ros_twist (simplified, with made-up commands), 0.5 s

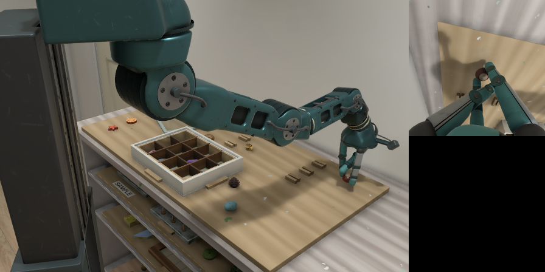R 639 285 69, -4 -1 -100, -98 -19 4, 41, tips 0 35 135, 25 14 164, -20 11 163. Base. Camera 58 -644 694, 14 88 -45, 99 -16 -1

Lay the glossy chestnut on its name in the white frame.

twist: {linear: {x: 0.000, y: -0.001, z: 0.081}, angular: {x: 0.00, y: 0.00, z: 0.00}}
gripper: {position: 0.026}
thumb: {thumb_x: 0.000, thumb_y: 0.000, thumb_z: 0.000}
index: {index_x: 0.000, index_y: 0.000, index_z: 0.000}
middle: {middle_x: 0.000, middle_y: 0.000, middle_z: 0.000}
cmd_vel: {linear: {x: 0.000, y: 0.000}, angular: {z: 0.000}}
